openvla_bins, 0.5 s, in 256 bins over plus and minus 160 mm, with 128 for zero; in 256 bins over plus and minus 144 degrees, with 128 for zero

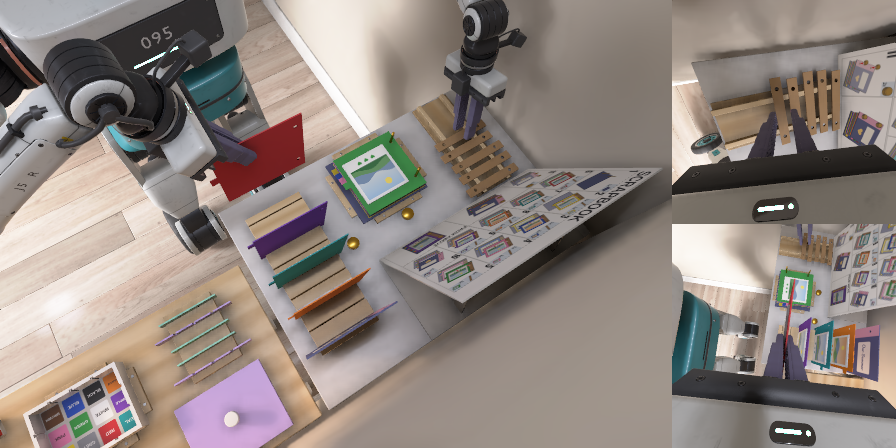R -138 -106 625, 34 9 94, 52 81 -26, 5. L 293 -218 951, 11 55 83, 50 69 -53, 26. Base. Camera 859, 4 -33 -94

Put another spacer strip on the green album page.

128 128 128 128 128 128 0 126 132 143 128 128 127 53 128 128 128
